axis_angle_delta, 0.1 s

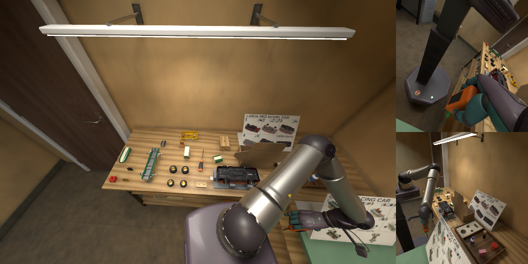R 44 -371 125, 0 0 -100, 23 97 0, 36, tips 15 20 124, 21 71 125, 4 71 125, -13 68 121, -28 103 103. Base. Camera 20 139 926, 67 -10 -73, -15 -99 0

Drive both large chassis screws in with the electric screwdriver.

position: -3.5 -1.1 -4.7; rotation: -0.14 0.06 0.99 1.0; gripper: 2.1; thumb: 0.1 3.2 -1.0; index: 0.0 -1.9 -0.5; middle: 0.0 -0.9 -0.3; ring: 0.1 -0.5 -0.1; little: 0.0 0.0 0.0
base: 0.0 0.0 0.0
